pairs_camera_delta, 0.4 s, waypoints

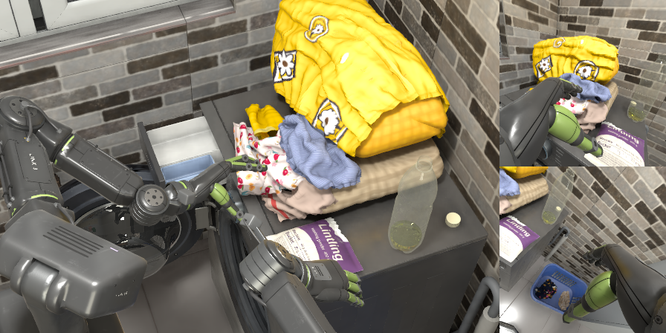R 115 227 1384, 0 63 78, 91 -32 26, 96, tips 15 -12 123, 21 106 124, 4 106 125, -13 107 122, -28 104 102. L 5 55 1664, 82 40 41, -30 91 -29, 96, tips 15 12 123, 21 -106 124, 4 -106 125, -13 -107 122, -28 -104 102. Camera 1483, 0 -63 -78

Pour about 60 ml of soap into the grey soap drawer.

R: position x=+0 y=+0 z=+0 rotation rx=+0.1 ry=+0.0 rz=+0.0 | L: position x=+62 y=+37 z=-43 rotation rx=-7.9 ry=+3.4 rz=-15.3 thumb thumb_x=+0 thumb_y=+0 thumb_z=+0 index index_x=+0 index_y=+0 index_z=+0
